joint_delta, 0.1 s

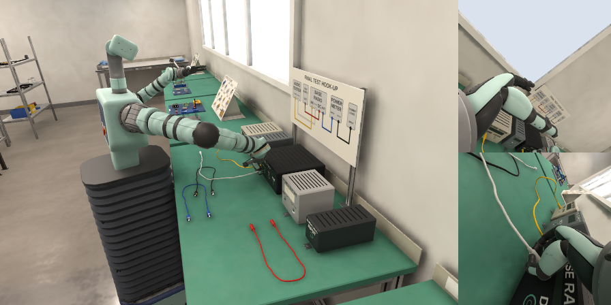R joints 59 76 -78 83 143 -45 -76, 504 -350 888, 21 -6 -98, 23 97 -1, 2, tips 15 29 90, 16 48 92, 5 38 53. L joints 31 66 -1 117 121 -32 80, 467 194 1312, -2 -98 18, -100 2 3, 81, tips 13 10 103, 18 -89 104, 3 -89 105. Torso joints 295. Base. Camera -135 -1375 1553, 40 82 -42, 88 -46 -7

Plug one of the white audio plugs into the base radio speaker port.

R500495501491502496499498t500504498i501496498m500500500 L501499499499500500500500 B500500500
